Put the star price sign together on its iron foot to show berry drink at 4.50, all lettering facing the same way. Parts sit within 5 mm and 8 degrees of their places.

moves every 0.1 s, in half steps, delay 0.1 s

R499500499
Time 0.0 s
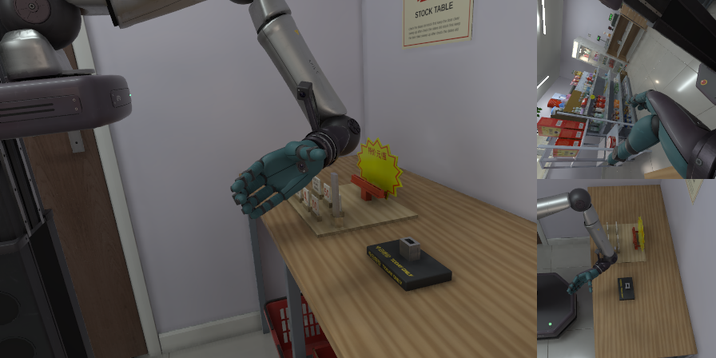C516 R500529365497490401405533500096t515488623i521606624m504606625r487607622l472604602e492453439

Rm500498500
Ri498500500m500481499r500489501l500498501
Ri496500500m500456485r500458494l502476507
Ri495500500m502444462r502436467l506446496
Rm502458456r503448447l507438468
Ri498500500m502481468r502475456l504462454
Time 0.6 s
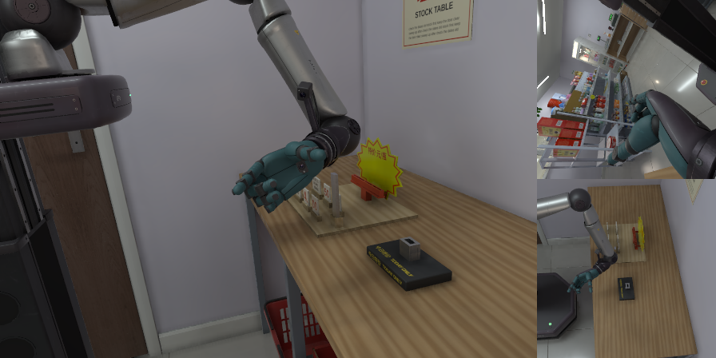C516 R501529365497490401405532500076t515488623i517605624m505553600r488551604l476564606e492453439

Rr501496479l502488462
Rm500499494r500500495l500500484
Rm500500495r500501495l501500494
R497500500500500497500
R496506510501500490500
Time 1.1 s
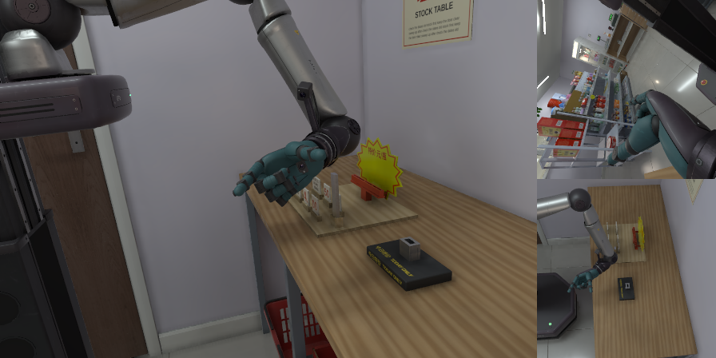C516 R501529365497490401405533500072t515488623i516605624m506543575r490540568l479539560e492453439

R492514526504500476500e490488521
R488528550505502457500e482482538
R483540575506506439500e471470556
R476554602509512419500e462462569
R474564628511520405500e449452579
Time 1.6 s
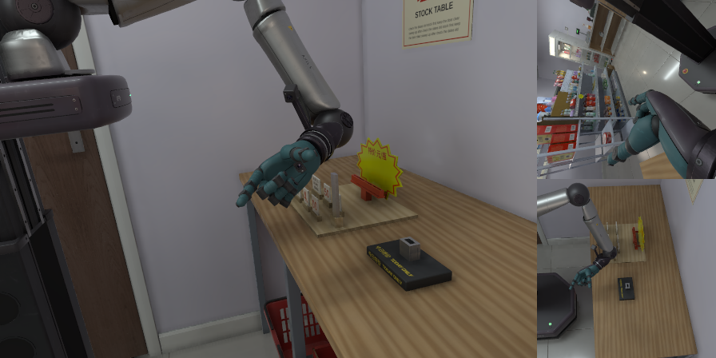C516 R499534374493493400416554502072t515488623i516605624m506543574r490540567l479539559e490450444

R471570650515532392500e438446584
R473574669518542384500e426442587
R473572683521554381500e418438585
R476566691525562382500e412438579
R480554690529568389500e411440569
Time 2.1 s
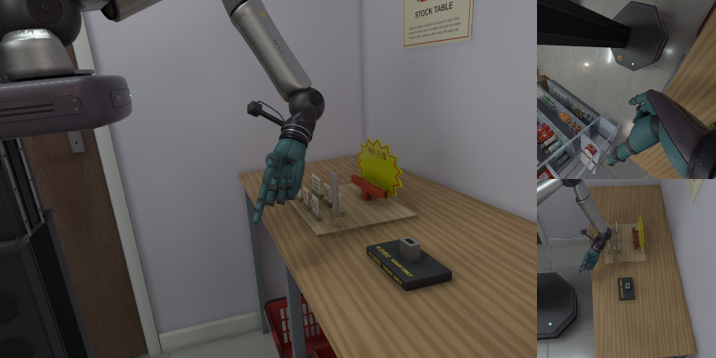C516 R493549405472515405476595522072t515488623i516606624m506543574r490540567l479539559e478440460

R487540680532572400500e412444559
R493528663533570415500
R497516639531564427500
R498508612527554443500
R498502579521540459500
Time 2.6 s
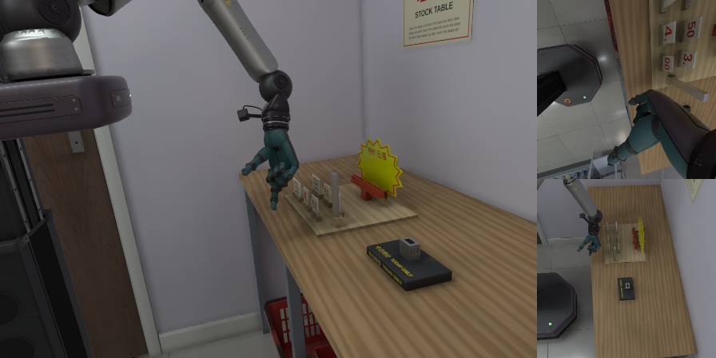C516 R490558439456556429547581534072t515488623i516606624m506543574r490540567l479539559e461430472

R498500548512524476500
R499498521507512487500
R499498507
hold
hold
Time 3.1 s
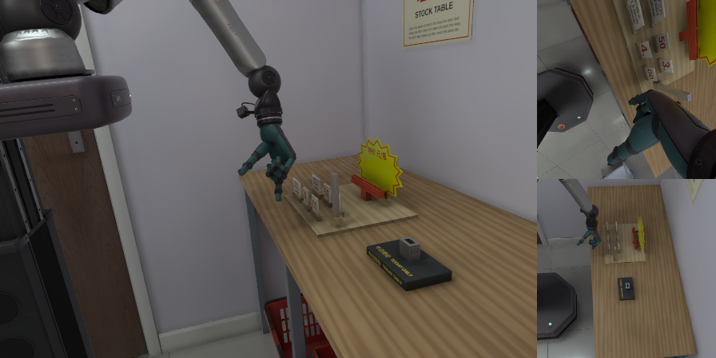C516 R490558447456567440563571532072t515488623i516606624m506543574r490540567l479539559e455427474

hold
hold
hold
hold
R497498494
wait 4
R497500500
R494504506501506496500
R490514516504518487500
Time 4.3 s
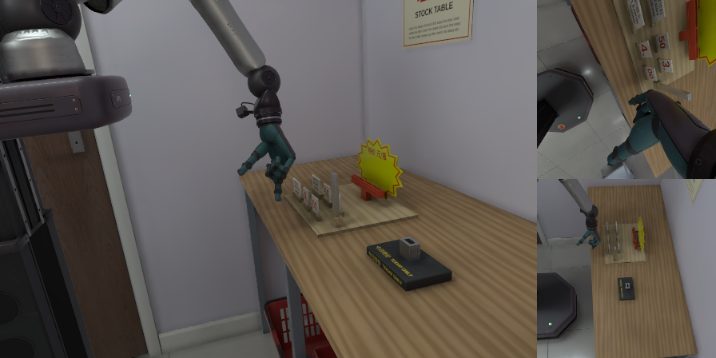C516 R490558447456567440563571532072t515488623i516606624m506543574r490540567l479539559e455426474

R483524529510532476500
R479534539514548463500
R477538544518564450500
R481538543523578439500
R491528533527588426500
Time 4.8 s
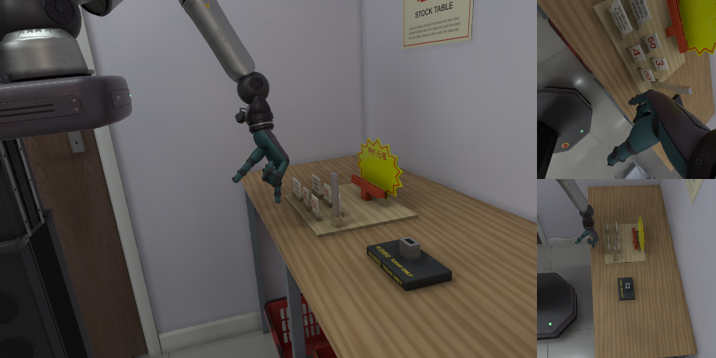C516 R487564454456577455580557520072t515488623i516606624m506543574r490540567l479539559e450429479

R502512518533592417500
R514488500535592409500
R524462481539588405500e383542549
R529436467542580402500e382542542
R529418459542570405500e387540533
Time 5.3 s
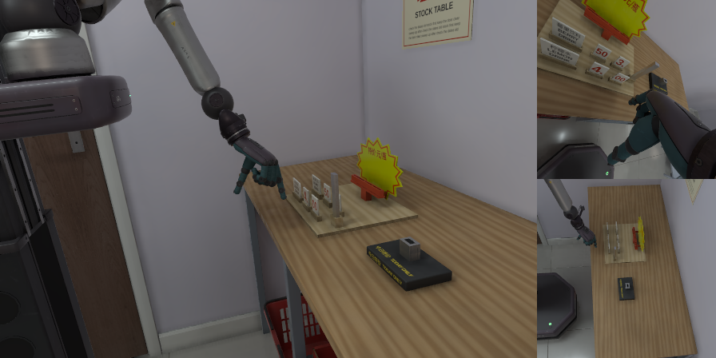C516 R489567459489599492595508471072t515488623i516606624m506543574r490540567l479539559e431435489

R525406454540556410500e396538524
R519408457535544420500e410534518
R514418463529530436500e431528511
R508442474521520456500e455518506
R504466484e472512503
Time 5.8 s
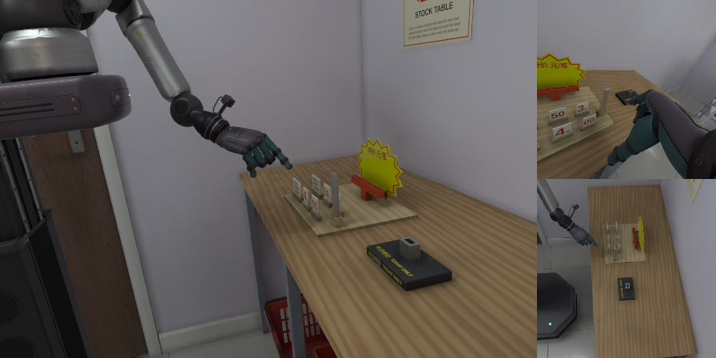C516 R496550452546588511570471435072t515488623i516606624m506543574r490540567l479539559e413442494

Re484506502
R500494497501502496500
hold
hold
hold
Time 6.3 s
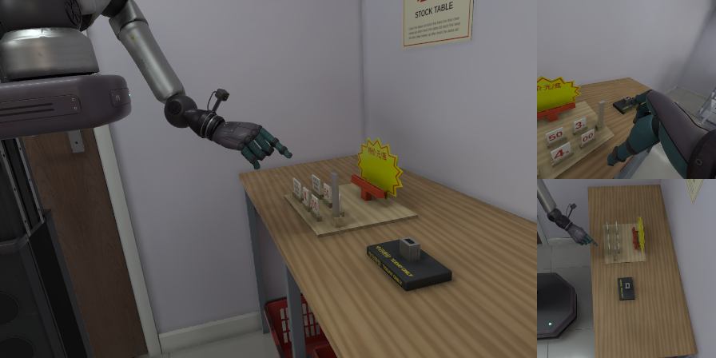C516 R497545451556582513564467430072t515488623i516606624m506543574r490540567l479539559e409443495

R517514494504510501500t500504501i500496501
R537528494510520504500t500512501i500489501
R559546491514532505500t500512501i500488501
R573556490518540507500t500513500i500486500
R580564489521544507500t500512500i500487500
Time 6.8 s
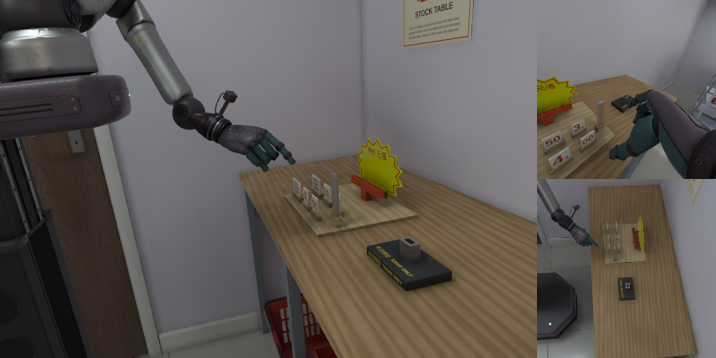C516 R501549450556582511558471424056t515498624i516595625m506543574r490540567l479539559e415444495

R583566489523548508500t500513500i500487500
R585568487523548508500t500514500i500487500
R583564486523548508500t500512500i500489500
R573556488518542507500t500509500i500495500
R561546489517534505500t500502500i500496500
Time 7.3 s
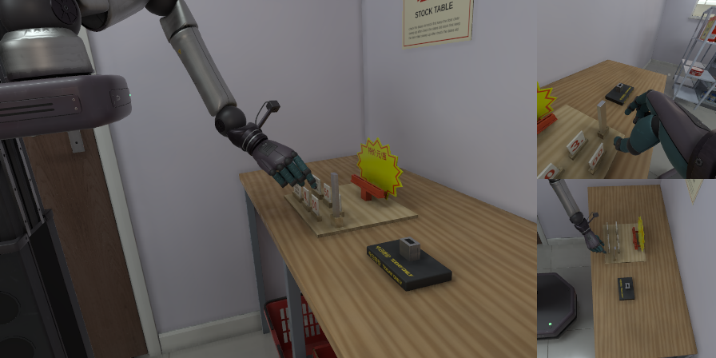C516 R517562448554584505533485407028t515517624i516575625m506543574r490540567l479539559e444446489

R540530494510522504500t500502500i499498500
R521516495506512503500i500498500
Rt501510498i501490498m500500498r500501498l500501499
R500500497t500503500i500497500m500501500r500500499l500501500
Rt500509498i500491498m500500498r500500498l500500499
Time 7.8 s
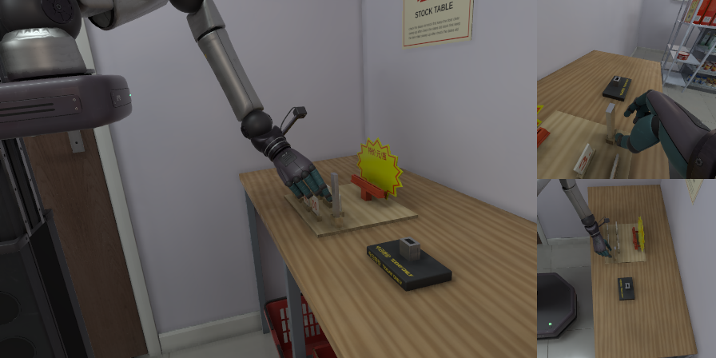C516 R525568447553585503518492402019t515522624i516570625m506543573r490540566l479539559e458447481

Rt499496501i499505501m500500502r500500501l500499501
hold
Rl500500501
hold
hold
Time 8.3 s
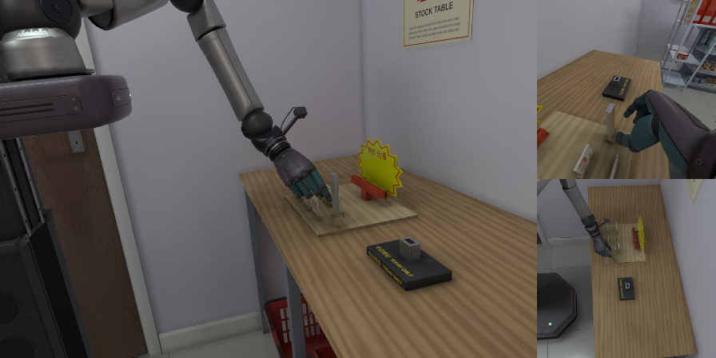C516 R525568447553585503518493402020t515522624i515571625m506543575r490540566l478539560e459447481

hold
R506510503
R513520507
R520528508
R526528508t501506500i500495500e514534497
R526526505e515534496
